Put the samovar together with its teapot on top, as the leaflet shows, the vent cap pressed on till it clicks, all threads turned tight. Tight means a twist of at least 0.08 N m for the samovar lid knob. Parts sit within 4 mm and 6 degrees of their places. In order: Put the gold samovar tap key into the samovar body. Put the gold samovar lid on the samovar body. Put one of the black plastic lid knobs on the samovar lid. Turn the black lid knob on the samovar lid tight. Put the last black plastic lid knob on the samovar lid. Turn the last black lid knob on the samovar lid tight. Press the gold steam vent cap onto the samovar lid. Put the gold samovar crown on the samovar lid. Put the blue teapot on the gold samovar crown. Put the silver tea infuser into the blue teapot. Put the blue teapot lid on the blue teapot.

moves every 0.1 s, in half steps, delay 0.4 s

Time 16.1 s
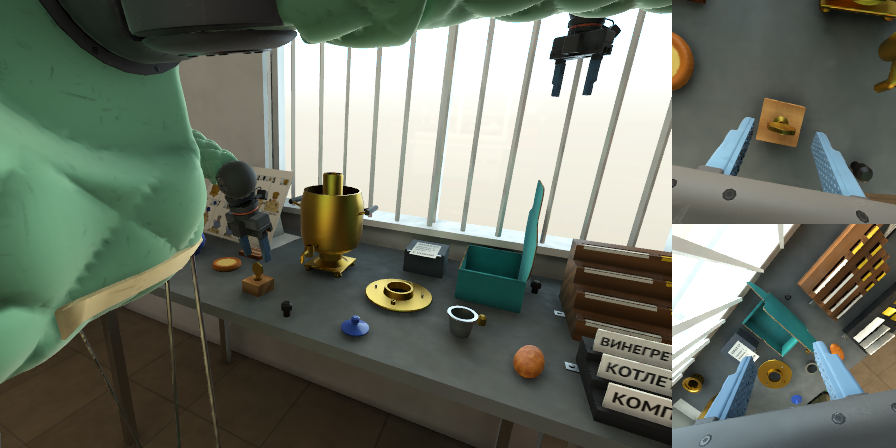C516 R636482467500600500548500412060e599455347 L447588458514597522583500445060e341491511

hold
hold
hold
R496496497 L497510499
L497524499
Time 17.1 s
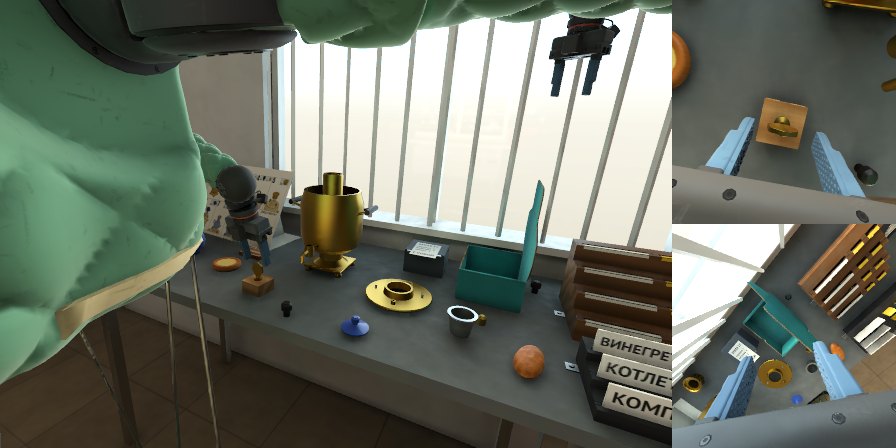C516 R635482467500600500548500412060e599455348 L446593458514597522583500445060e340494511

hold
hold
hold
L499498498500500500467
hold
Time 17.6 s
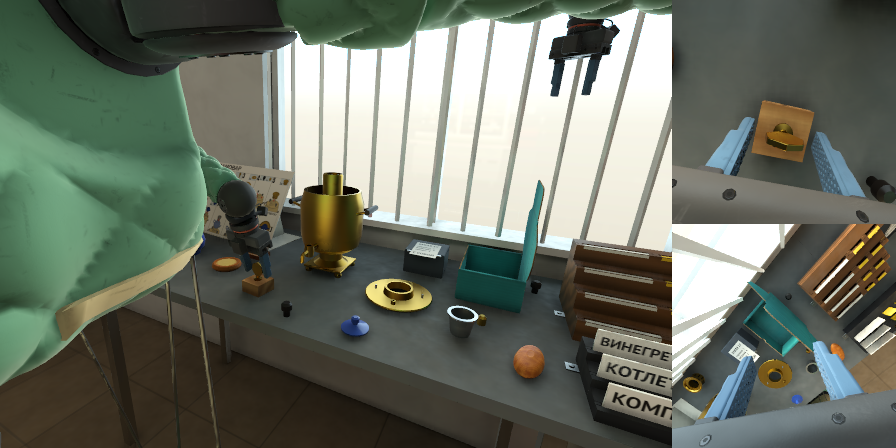C516 R635482467500600500548500412060e599455348 L446600459515596522583500445060e341498510

L497498499
hold
hold
hold
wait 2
L497480499
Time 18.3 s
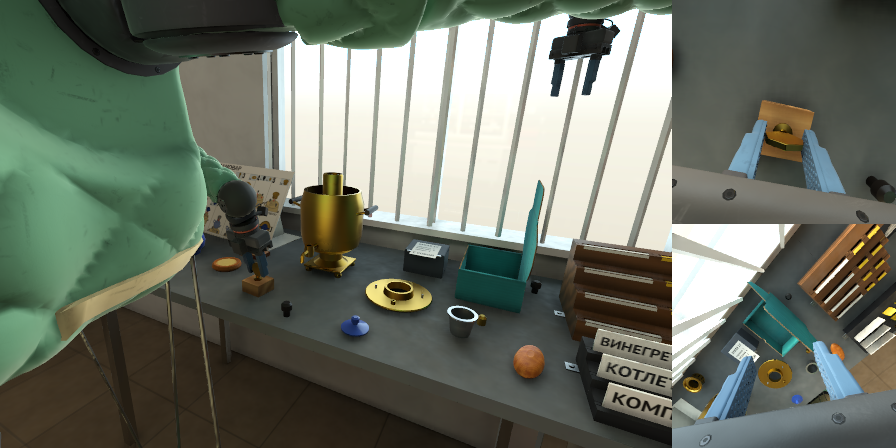C516 R635482467500600500548500412060e599455348 L446600459515596522583500445036e341498510

L497462499
L497446499e500468504
L499436498e501460506
L510420502500498500500e506452508
L521410505500496500500e518444509
L539416512500492500500e534450510
L557428516500490500500e555460508
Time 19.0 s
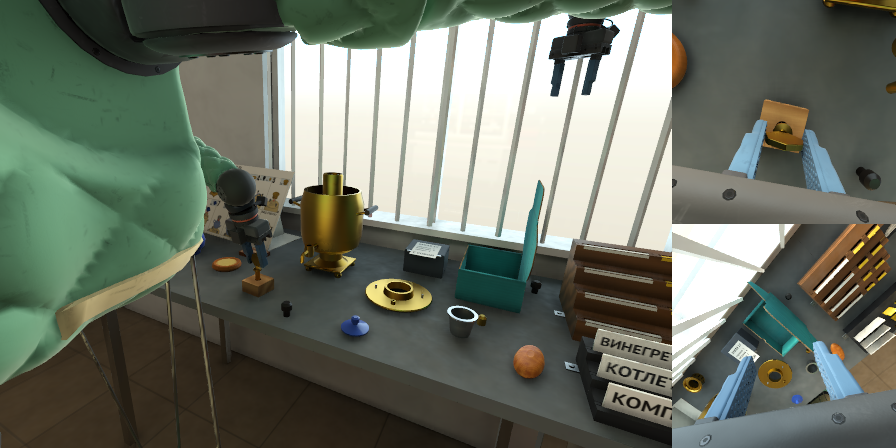C516 R635482467500600500548500412060e599455348 L446591459515596522583500445036e340494511

L573446522500490500500
L580466525500490500500
L583480528500492500500
L580490527500494500500e572498502
L561498519
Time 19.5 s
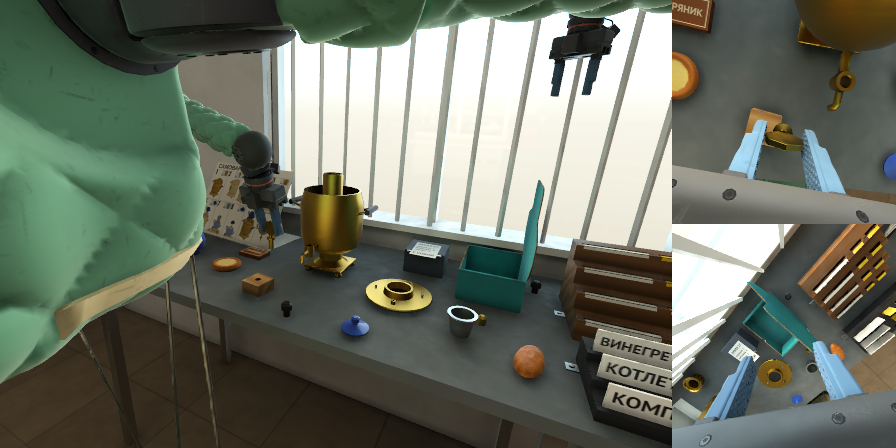C516 R635482467500600500548500412060e599455348 L458570462513596523587500450036e347481513

L539504512
L516504505
L503500501
hold
hold
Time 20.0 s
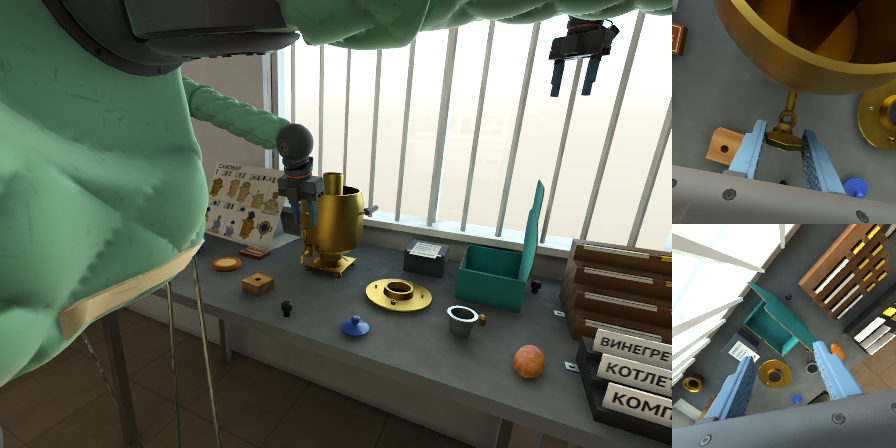C516 R636482467500600500548500412060e599455347 L479568469511597523590500455036e366479513

hold
L499502498
L499506498502502499500
L497508499
L497508499
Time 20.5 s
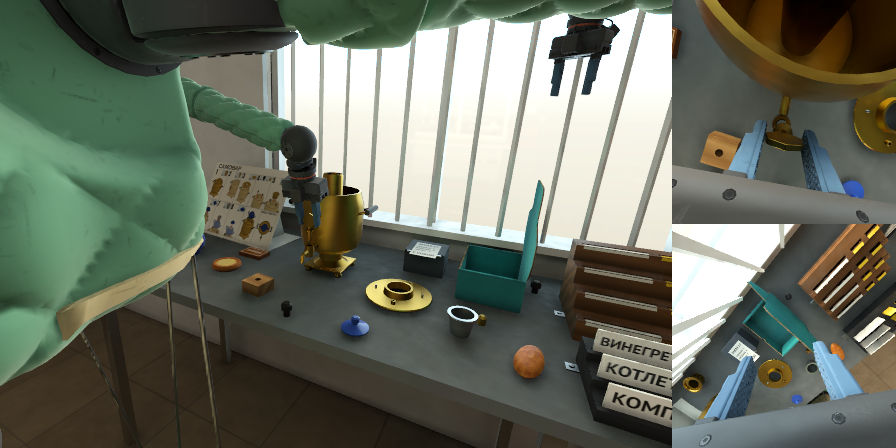C516 R635482467500600500548500412060e599455347 L480568469511597523589500455036e367479513

L497508499
L497506499
L497508499
L497508499
L497508499
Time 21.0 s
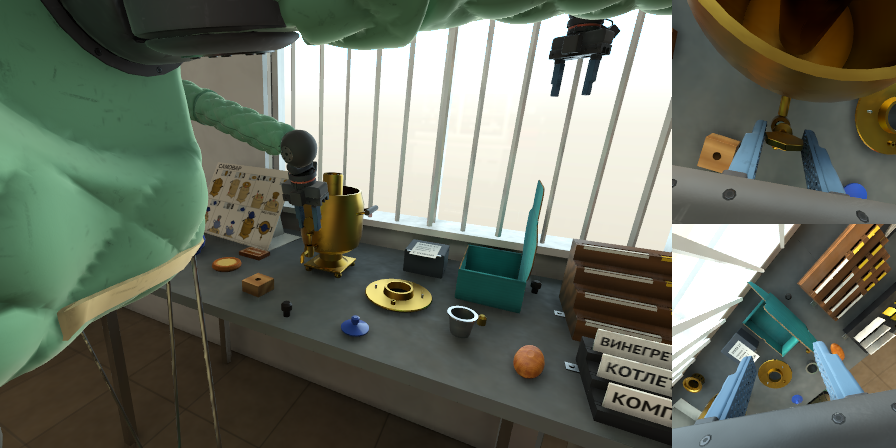C516 R635482467500600500548500412060e599455347 L480571469512596524589500454036e367481513

L497508499
L497508499
L497506499e511502499
L497506499e511502499
L498508496
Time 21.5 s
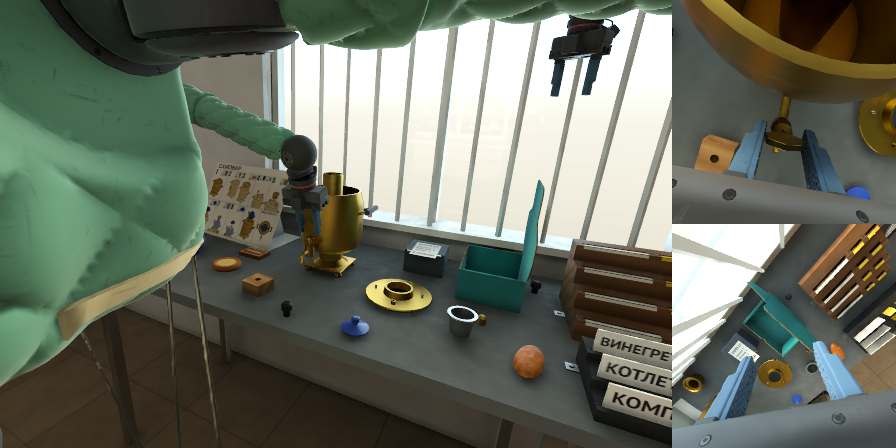C516 R635482467500600500548500412060e599455347 L480574469512596524589500454036e367483513

L496510497
L497508499
L497504499
L497502499
L497502499
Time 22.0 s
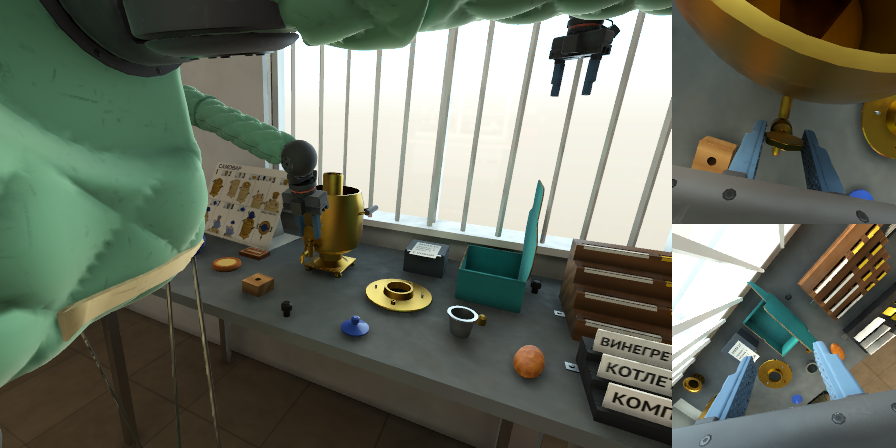C516 R635482467500600500548500412060e599455347 L480577469512596524589500454036e368484513

hold
hold
hold
L497500499498500501523
hold
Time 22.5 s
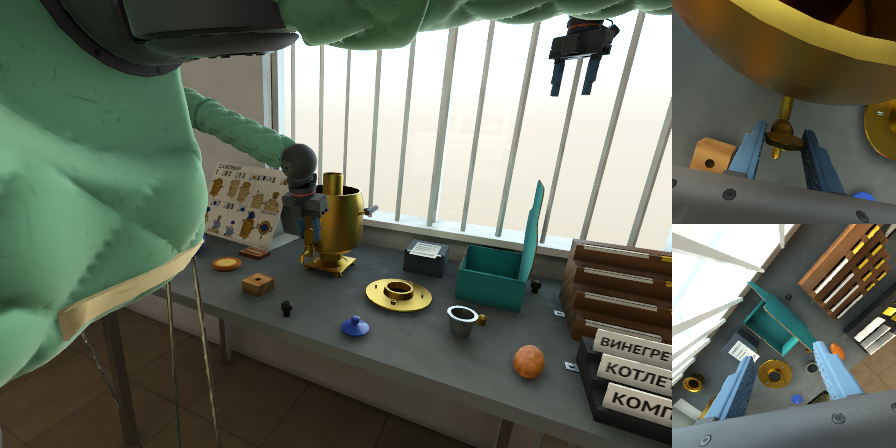C516 R635482467500600500548500412060e599455347 L480578469512596524589500454036e368485513

hold
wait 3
R484508495500500500532 L497480499
R470524493 L497460499
R452546488 L495444498
R435562486 L487436500500502500500e490462503
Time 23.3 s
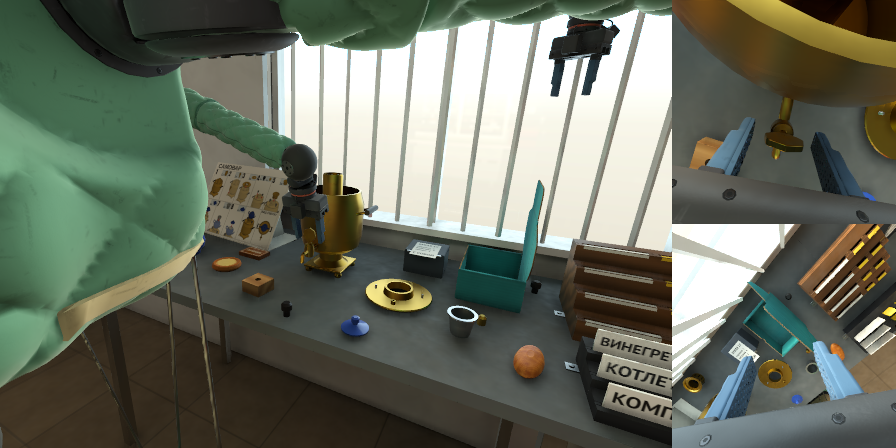C516 R635482467500600500548500412060e599455347 L480578469512597523589500454059e368485513

R427576483500502500500e505528484 L459436507498506501500e459454503
R422582483 L429442515496514502500
R419582485500502500500 L404462523493530504500
R416588484500502500500 L386486523488544508500e369480489
R419586485500504500500 L385508524487552511500e377486483
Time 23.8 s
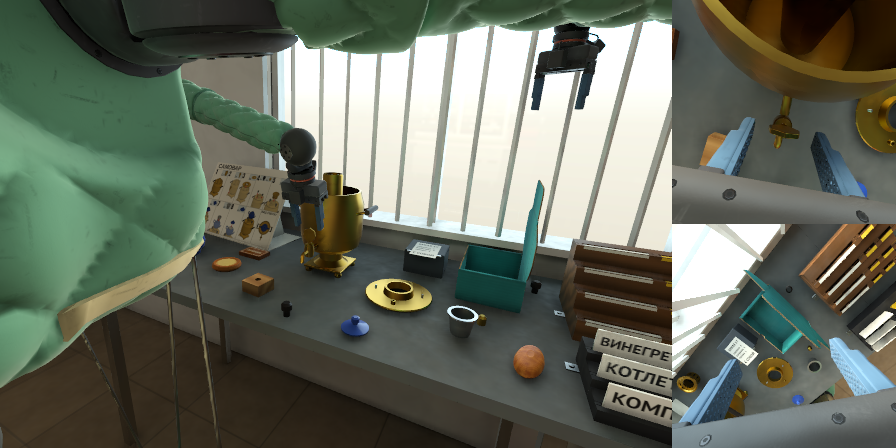C516 R624495465500600500548500412092e601461340 L478566469512597523588500453059e362476514

R422588483 L389526524488558513500e395492478
R423590485499504503500 L392536525489560514500
R423590485 L390538526490558516500
R422586487500504500500 L391538528492550515500
R420586488500504500500 L392540529496542513500e424500473
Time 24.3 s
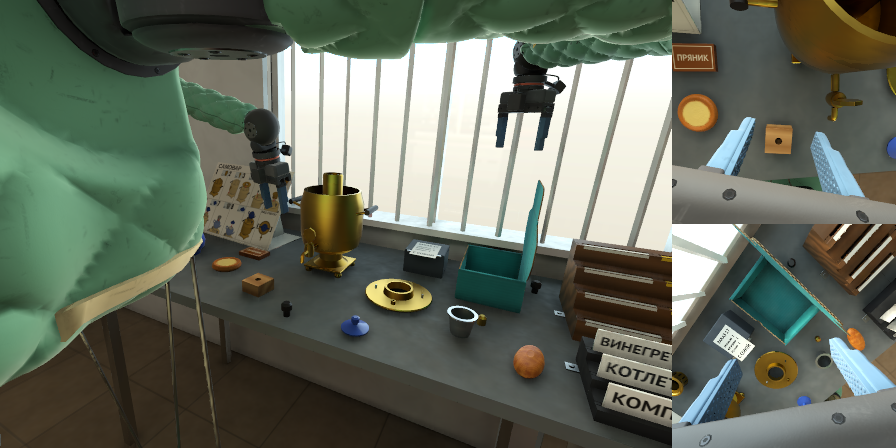C516 R603519461501600500545499411092e602468333 L451561476512599510566500425059e328470510

R418588487500504500500 L398540529497526508500e429504470
R420586486500504500500e497530526 L411536524e431514470
R420586488501504502500 L435532517e453518477
R423584489501504502500 L462522512e479510490
R422592487500504500500 L480514505
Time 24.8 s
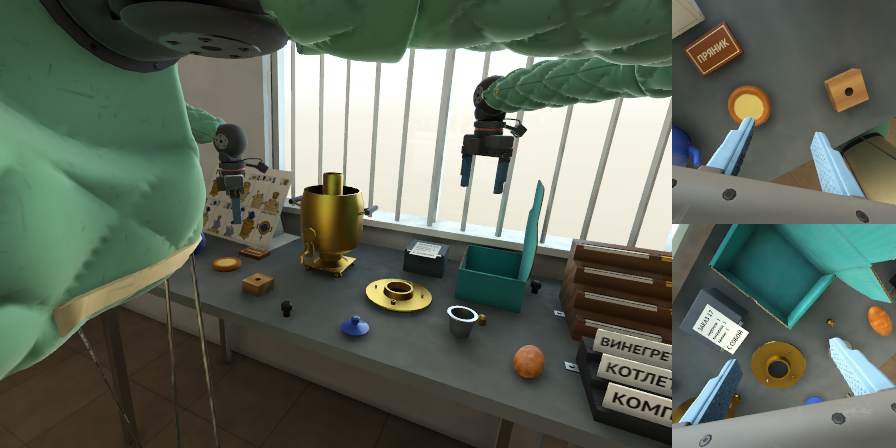C516 R582544458501600499542499409092e602477333 L422572484501600500525500403059e303470502

R425588488 L494504501
R422590487500502500500
R425586488
R428584489501502502500
R437576489e486542543
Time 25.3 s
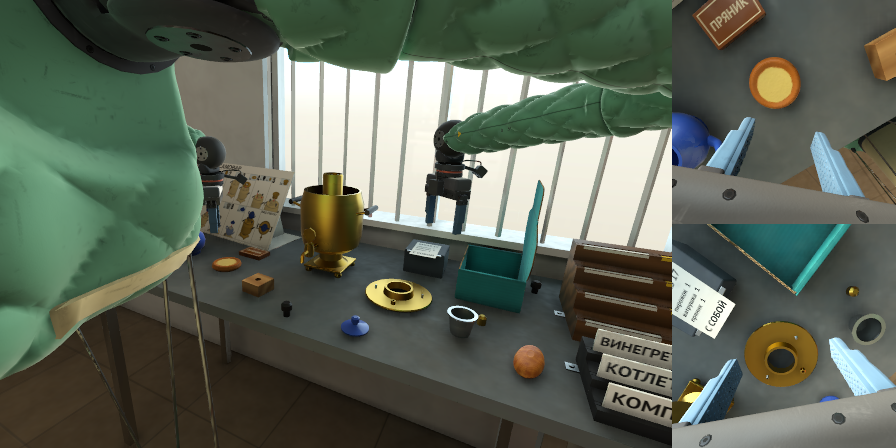C516 R560569455501600500538499408092e601486340 L409579488501600499523499403059e294473497

R454558492e487530538
R473538495
R487518497
hold
hold
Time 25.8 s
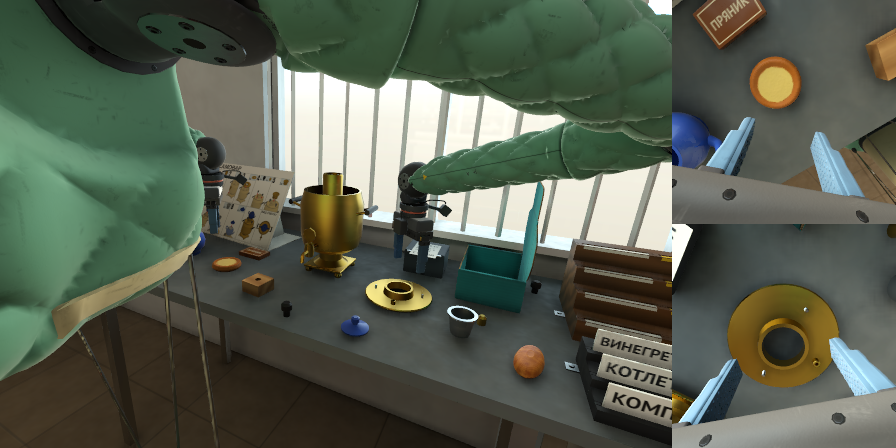C516 R543591453500600499537499407092e599495347 L409579488501600500523499403059e294473497

hold
R499498498
hold
R501500497 L501498497
R503500496
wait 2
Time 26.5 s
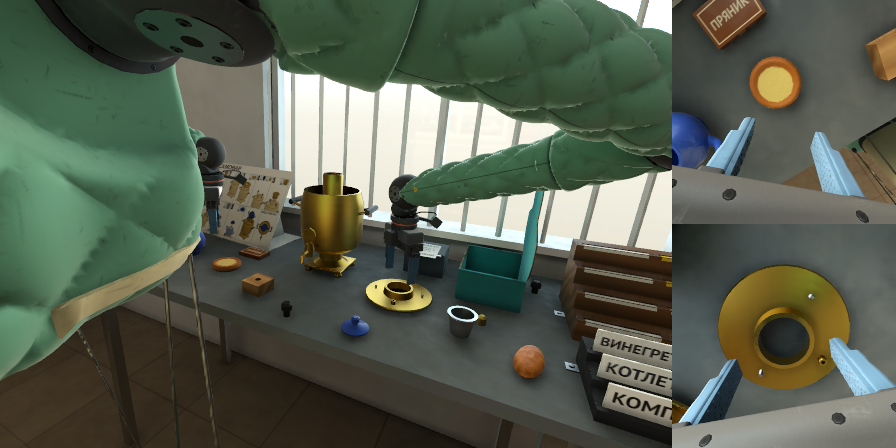C516 R539596452500600500537500407092e598497349 L409579488501600500523499403059e294473497

hold
R499510498
R499522498
R499532498
R500536500
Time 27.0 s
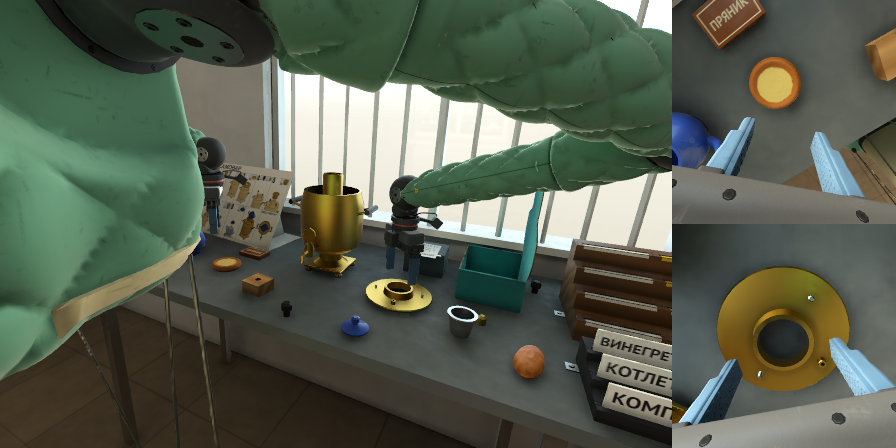C516 R540596452500600500537500407092e598497349 L409579488501600500523499403059e294473497

R500534500
R499526498
R497512499502500499500
hold
R499498498
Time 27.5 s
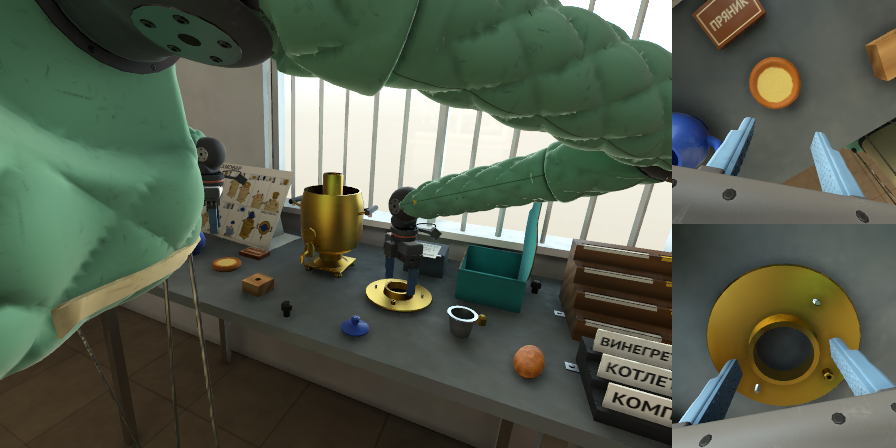C516 R540605452500600499537500407092e597501350 L409579488501600500523499403059e294473497

hold
R499498498500500500477
hold
hold
hold
hold
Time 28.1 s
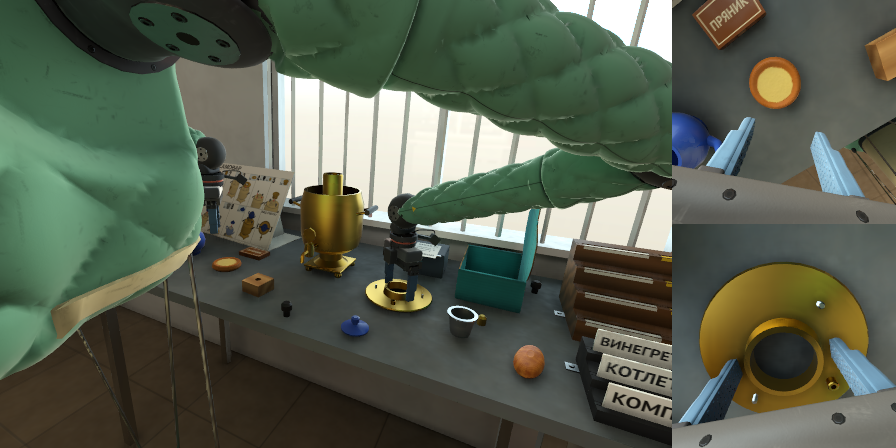C516 R540608452500600500537500407092e597503351 L409579488501600500523499403059e294473497

hold
R499476498
R499452498
R499420498e508466498
R500394496e510458493
R496376493500502500500e511450490
R495372489
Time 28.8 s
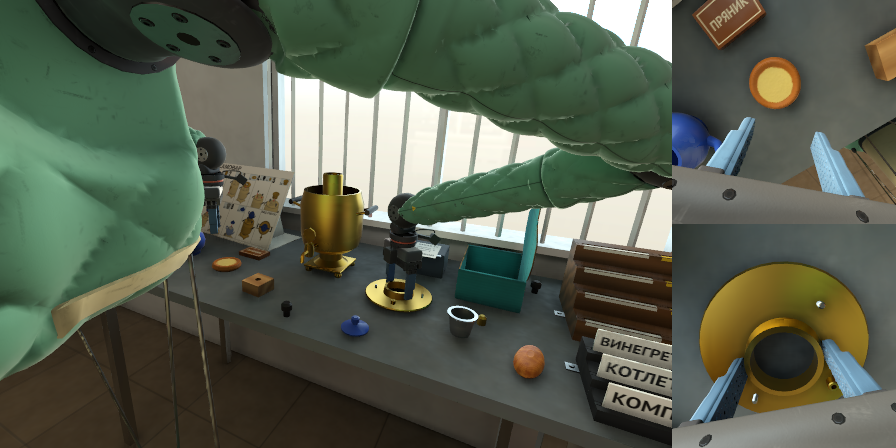C516 R540606452500600500537500407078e597502350 L410579488501600500523499403059e294473497

R493368490
R485372492500502500500
R476374501e501454515
R466378512498502501500
R453382532500504500500
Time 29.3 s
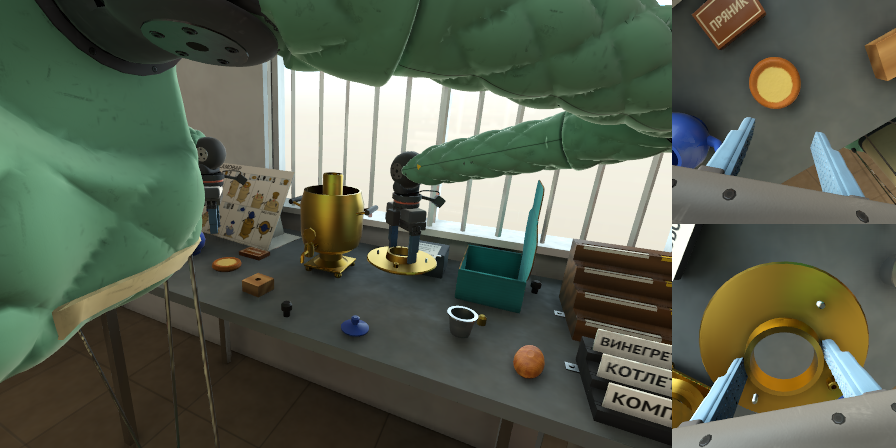C516 R539575451500600500536500407078e600488344 L409579488501600500523499403059e294473497

R446394549
R440402563499502498500
R438414569e472466605
R431424577500502500500e462468613 Le509500504
R429442582e456476614
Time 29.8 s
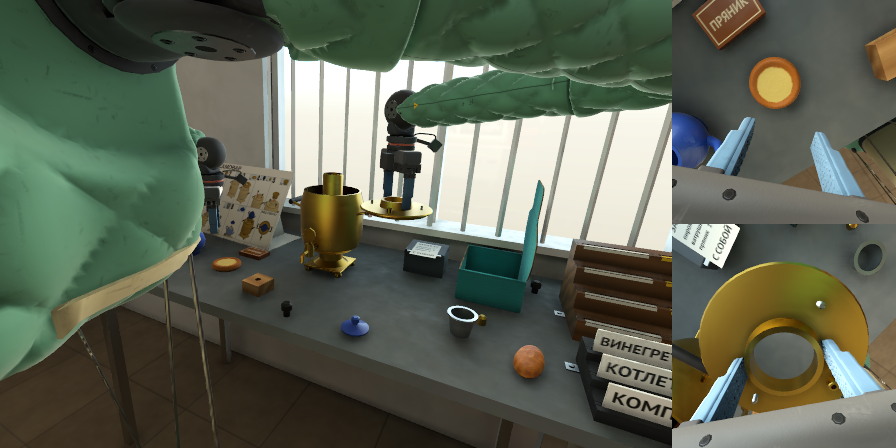C516 R532546454500600500534500406078e600478348 L410579488501600500523499403059e294473497

R423462588e448490620
R420480591503502501500e438494622 L501494497e511502508
R426508584
R433526576
R453526555
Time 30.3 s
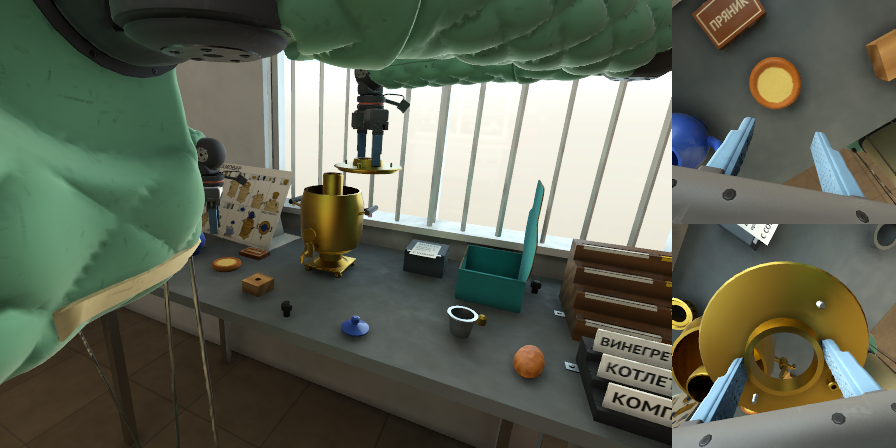C516 R513524477501600500533499405078e590469382 L409580488501600499523499403059e294472497

R472526529
R491516509
R499502498500500500500
hold
hold
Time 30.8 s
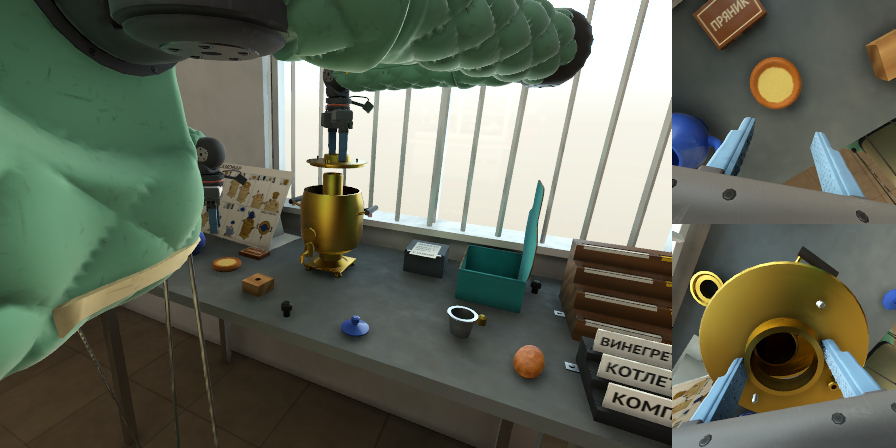C516 R496528497500600500532500405078e579470401 L409579488501600499523499403059e294472497

hold
R501500497
R502504495
R502506495
R502506495
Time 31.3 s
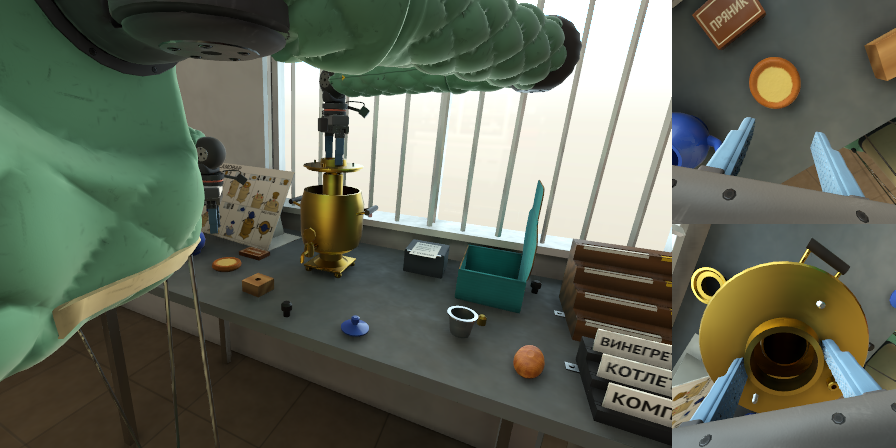C516 R494530499500600500532500405078e577471403 L409579488501600500523499403059e294472497

R503506496
R501506497
R501506497
R500506496
R500506496
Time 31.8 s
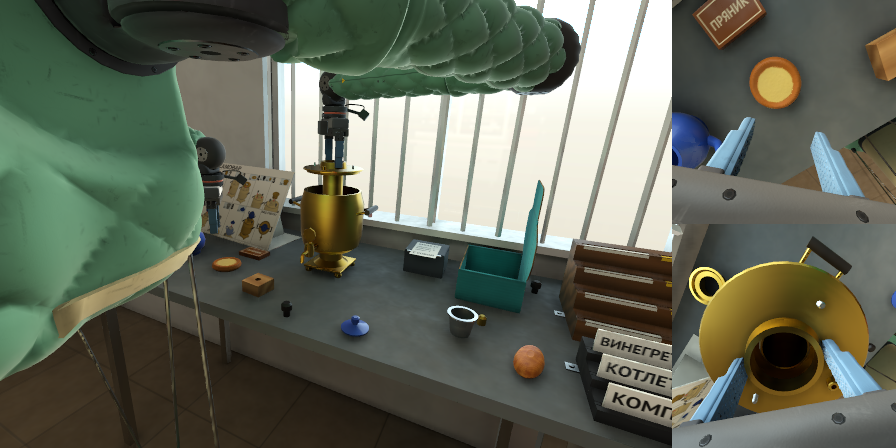C516 R495532498500600500532500405078e578473403 L409579488501600500523499403059e294472497

R501506497
R501506497
R501506497
R500506496
R500506496
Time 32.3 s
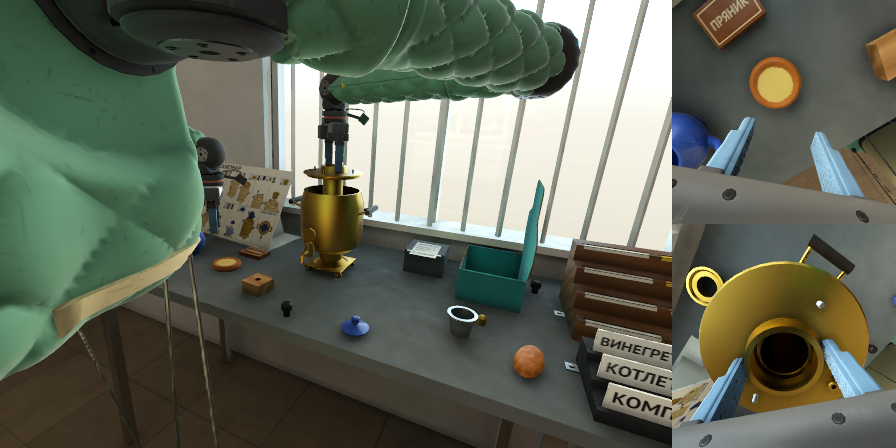C516 R495535498500600500532500405078e577474403 L409579488501600499523499403059e294472497

R501506497
R501506497
R501506497
R503506496
R501506497
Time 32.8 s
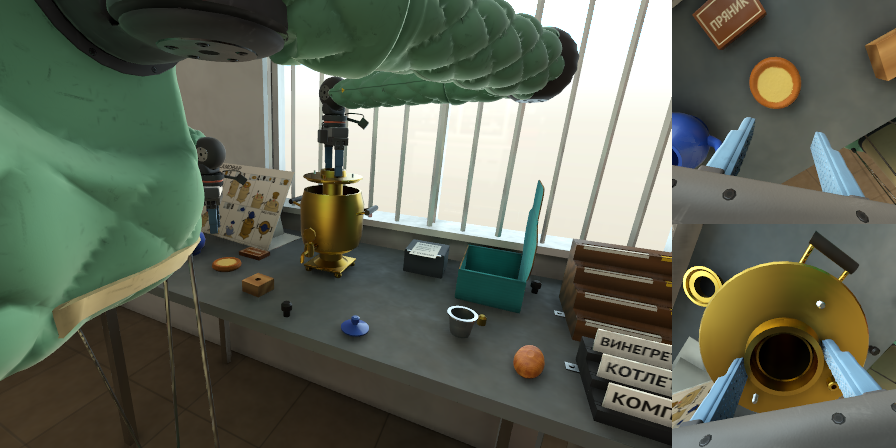C516 R495538498500600500532500405078e577476403 L409579488501600499523499403059e294472497

R500506496
R500506496
R501506497
R501506497
R501506497
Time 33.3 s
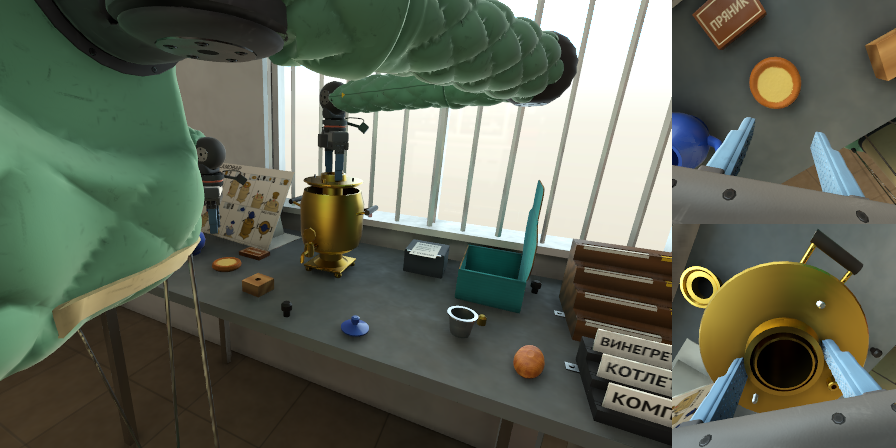C516 R495541498501600500532500405078e577478403 L409579488501600499523499403059e294472497

R501504497
R501504497
R500506496
R500506496
R501504497
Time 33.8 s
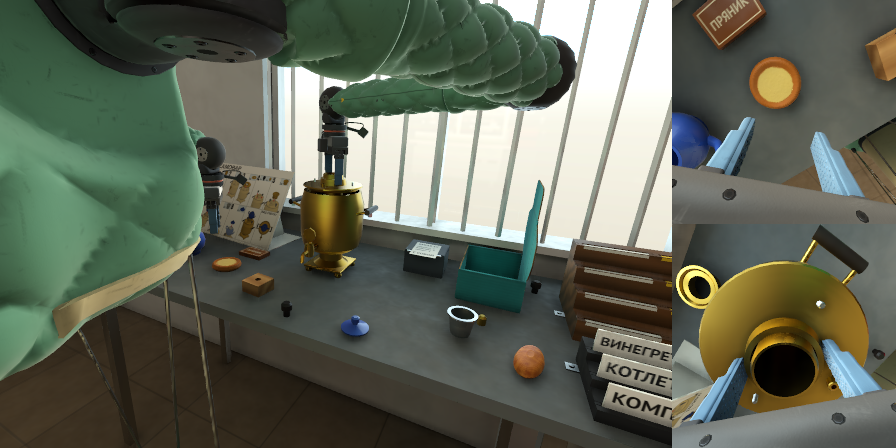C516 R495544498500600500532500405078e577479403 L409579488501600499523499403059e294472497

R501502497
R501500497
R501498497
hold
hold
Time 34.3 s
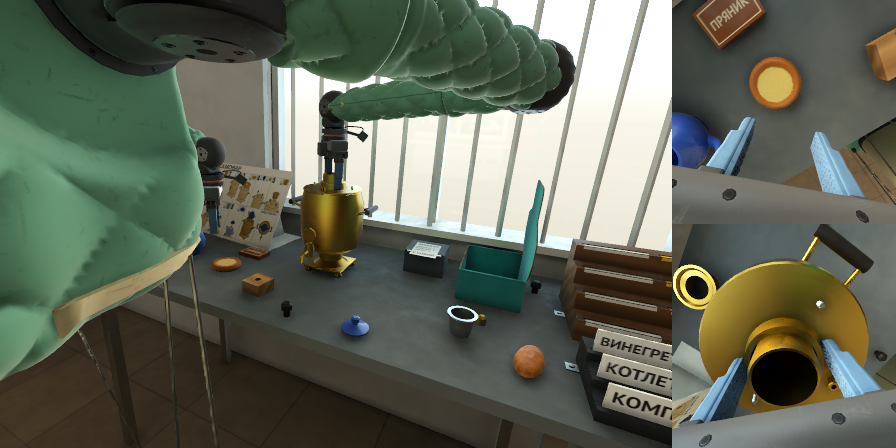C516 R495547498500600500532500405078e577480403 L409579488501600499523499403059e294472497

hold
R501500497500500500512
hold
hold
hold
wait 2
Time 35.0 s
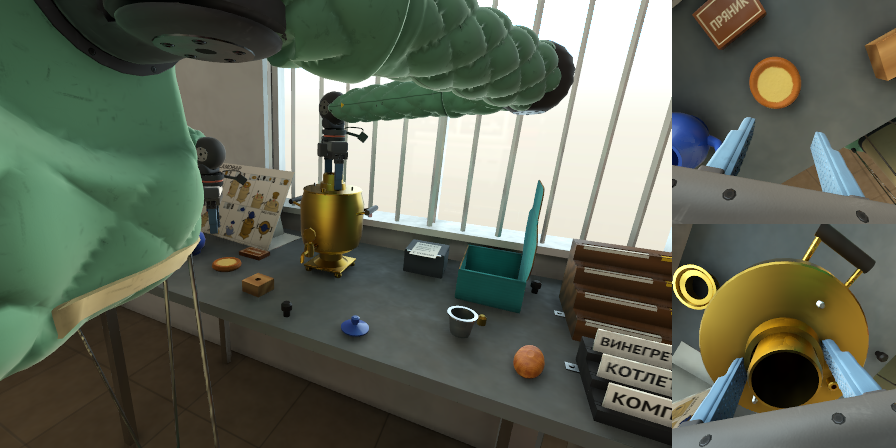C516 R495547498500600500532500405087e577480403 L409579488501600500523499403059e294472497

hold
R502496495
R504496494
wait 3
R501478497
R501456497e494480510
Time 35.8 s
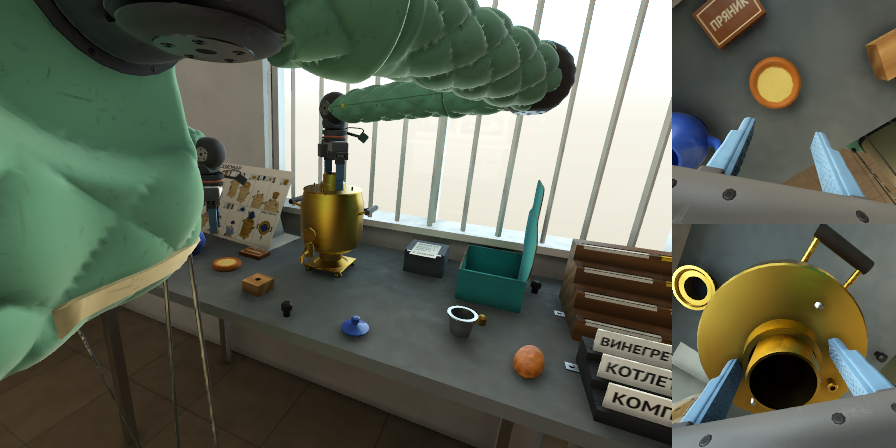C516 R495547498501600500532500405090e577481403 L409579488501600500523499403059e294472497

R500440496e496472506
R497434490e496472506
R487434469500498500500
R475448441500494500500
R464474415500488500500
R460510397500482500500
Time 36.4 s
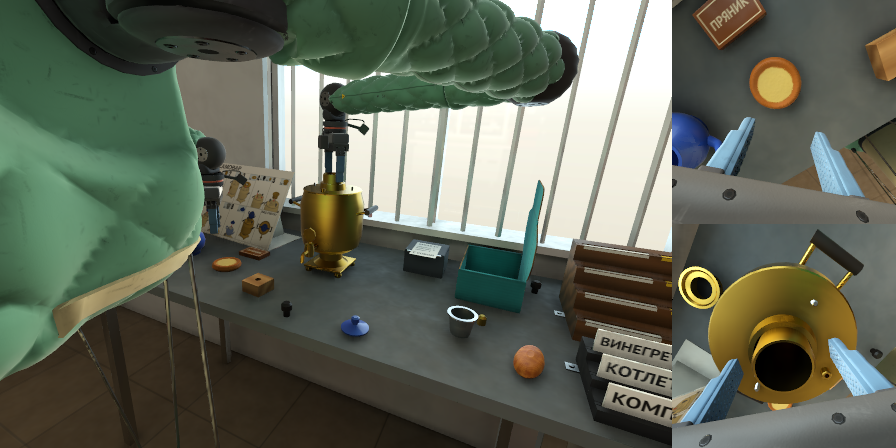C516 R495540498501600500532500405090e578476402 L409579488501600499523499403059e294472497

R461544394500478500500
R466566405498478501500e513540480
R468582409498476501500e508542485
R471588414499474503500
R474590421499474503500
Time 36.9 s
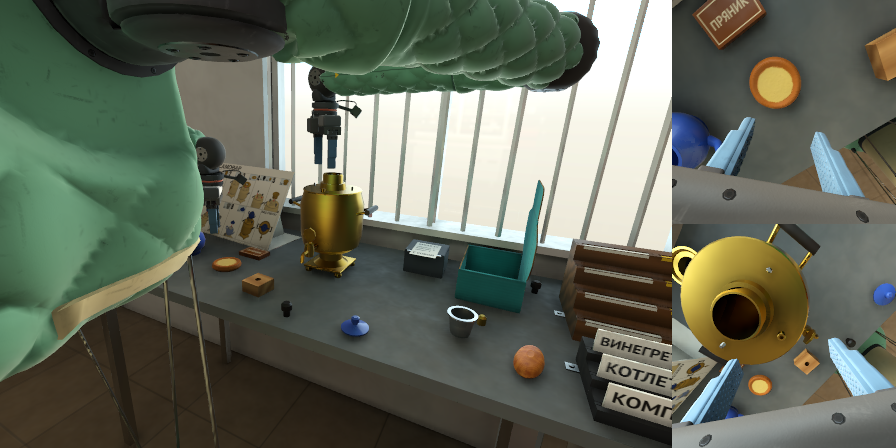C516 R486532478501600501542500409090e582474395 L409579488501600500523499403059e294473497

R477590422500474500500
R476596420500474500500
R478594424500474500500
R480596423498476501500e496554488
R481596427498480501500e496556487
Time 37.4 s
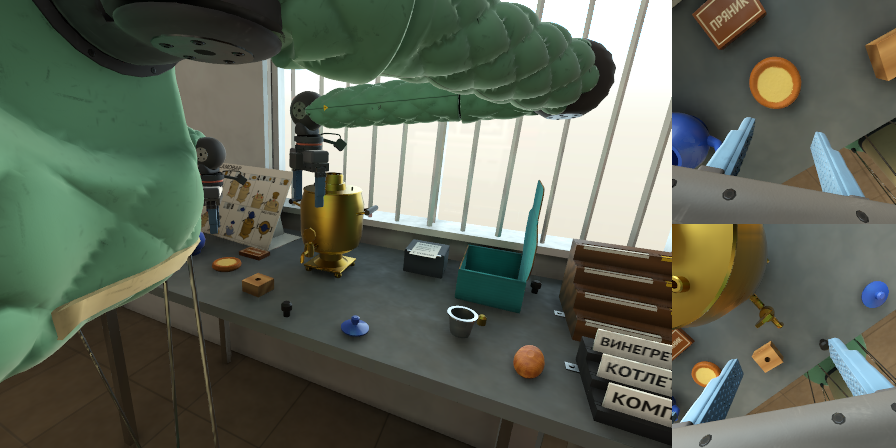C516 R478556455500600500562500422090e585487390 L409579488501600499523499403059e294473497

R481592431500484500500e494556487
R483584439500490500500
R488566454500494500500
R495544471
R497520486
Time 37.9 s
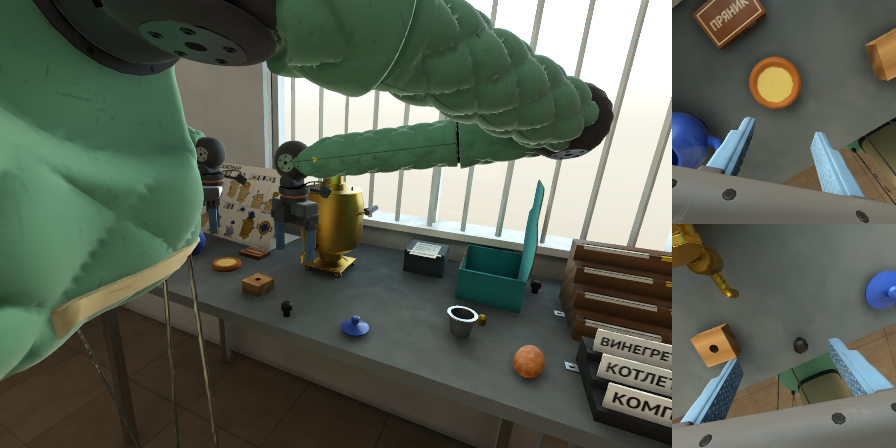C516 R471583435500600500578500437090e584503386 L409579488501600499523499403059e294472497

R499506494
hold
hold
R501508497501500502460
R501520497501500502460
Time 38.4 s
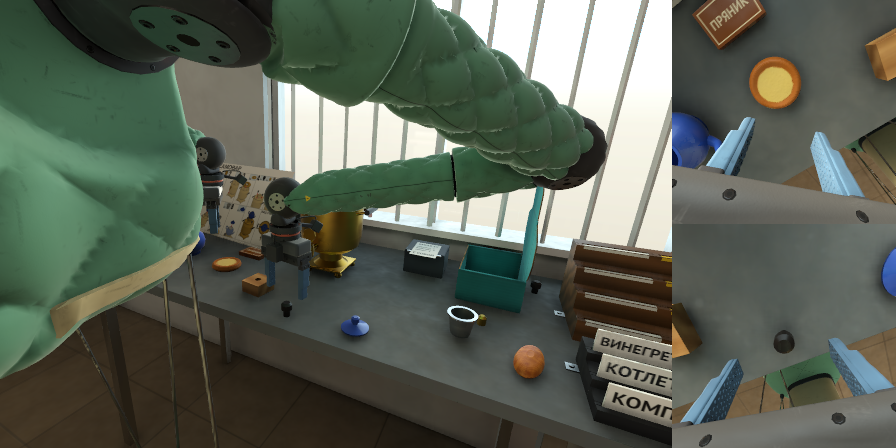C516 R469596427500600500580500440090e583510384 L409579488501600499523499403059e294472497

R502530499500500500460
R502534499502500499461
R501530497
R501524497500500500500
R502512499
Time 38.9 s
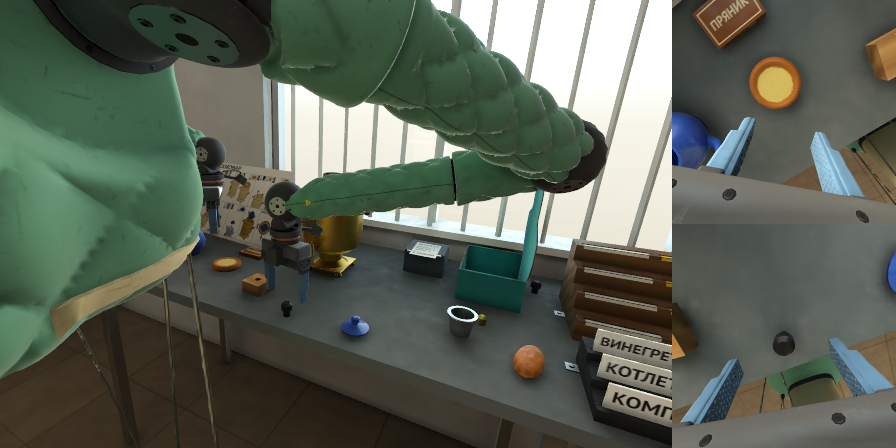C516 R469600427499600500580500440072e582512384 L409579488501600500523499403059e294472497

R499502498
hold
hold
R501498497
hold
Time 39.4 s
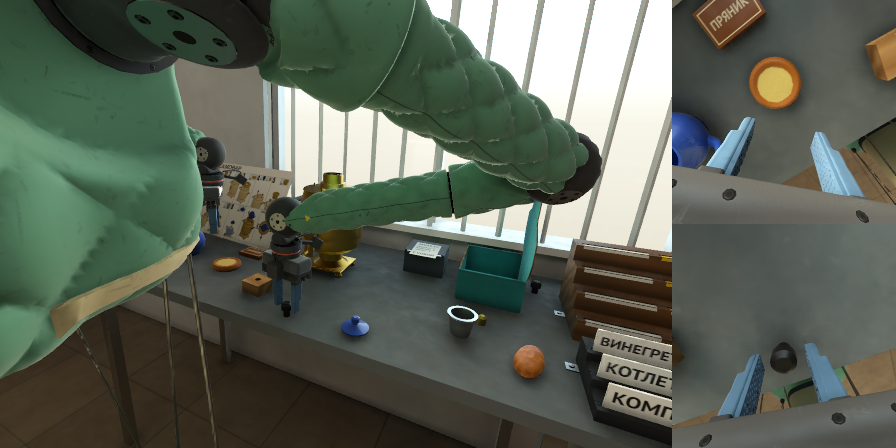C516 R469607427500600500580500440044e581515383 L409579488501600499523499403059e294472497

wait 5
R500498500500500500473
hold
R501498497
hold
hold
hold
R501498497500500500492
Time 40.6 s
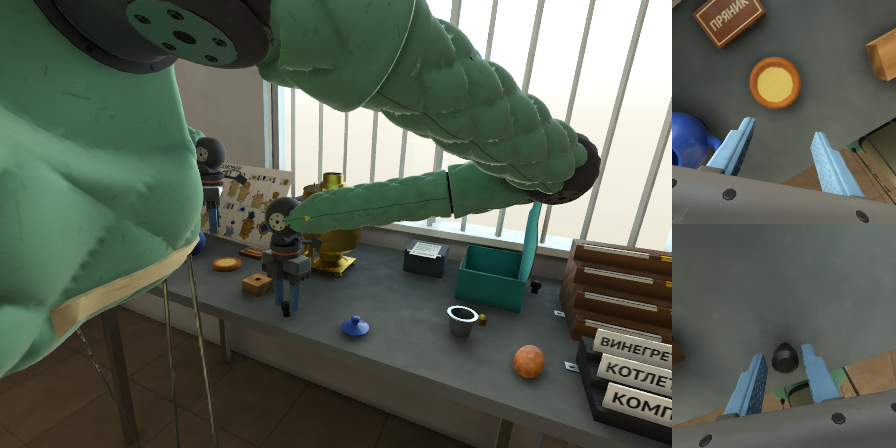C516 R469607427500600500580500440024e581515384 L409579488501600499523499403059e294472497

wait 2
R499482498
R500460500
R500434509500492500500e508456516
R499414521500484500500e506440526
R496402538500478500500e502430535
R494400550500472500500
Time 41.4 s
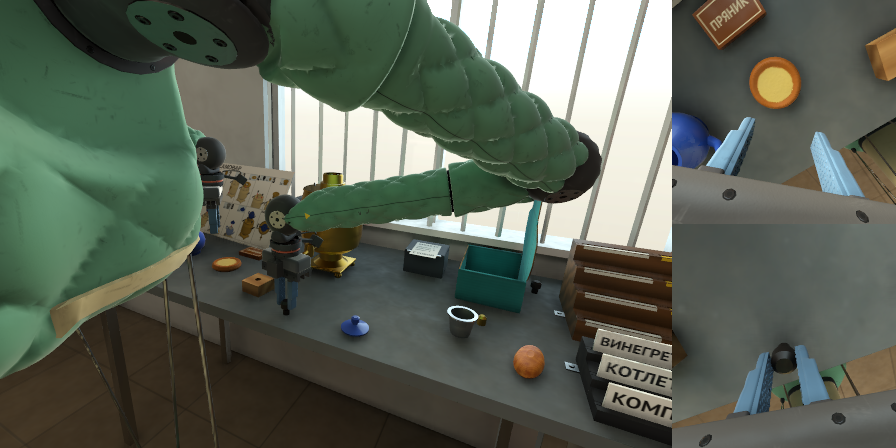C516 R469604427500600500580500440024e581515384 L409579488501600499523499403059e294472497

R493404562500466500500
R494406568500464500500
R491410572500462500500
R490414574500460500500
R487414578500458500500
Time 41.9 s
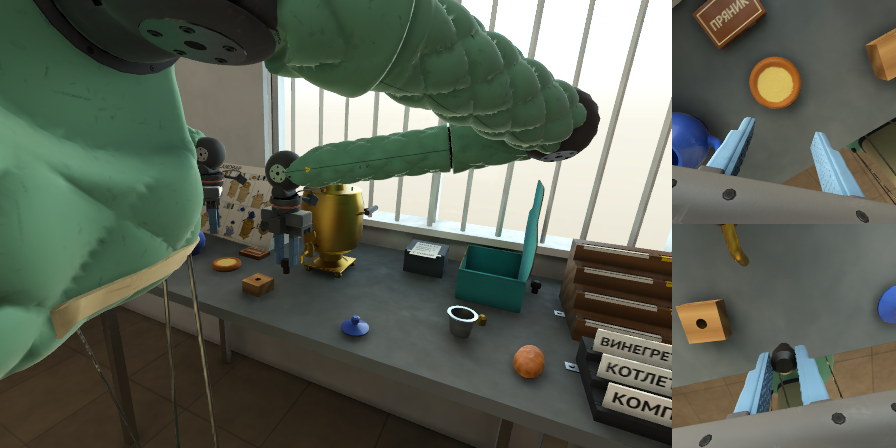C516 R468580437500600500590500457024e582499391 L409579488501600499523499403059e294472497

R486418579500460500500
R486418583500462500500
R491424585502464499500e470454542
R504434589502466499500e472460534
R520442593500470500500e476472528
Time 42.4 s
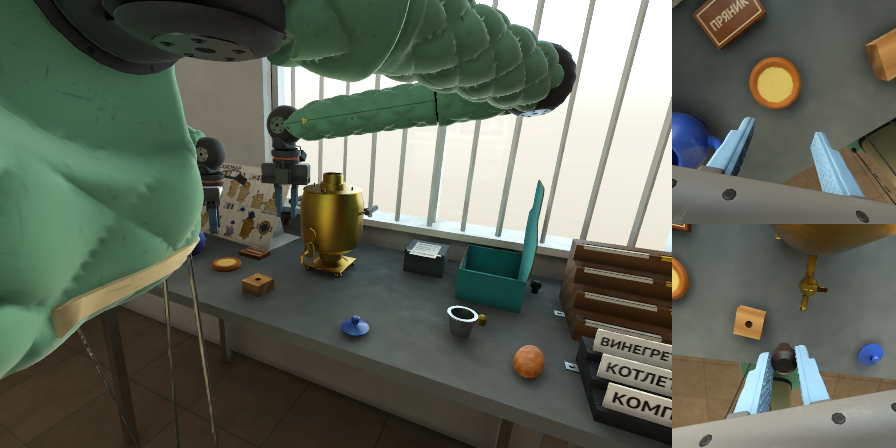C516 R465555461500600499600500497024e576478405 L409579488501600499523499403059e294472497

R537452593501476502500e486486516
R550462591503482501500e488490513
R556470586502490499500e488492513
R553480574
R540492554
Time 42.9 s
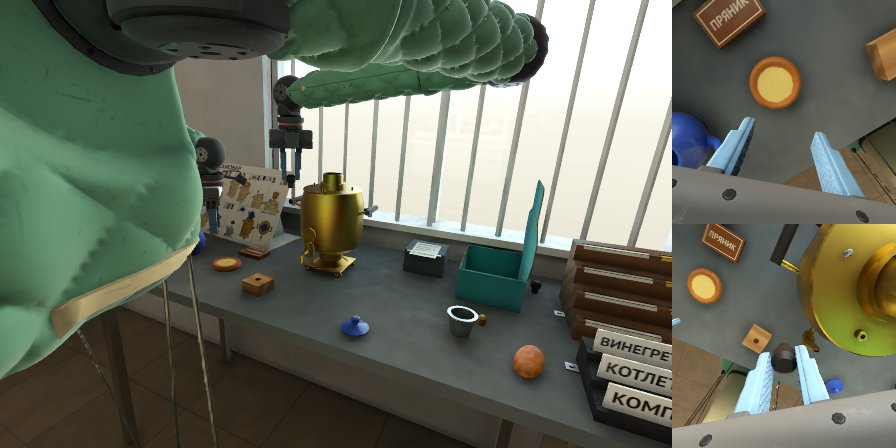C516 R467539484500600499597501525024e570469412 L409579488501600499523499403059e294473497

R528500533
R516502514
hold
hold
hold
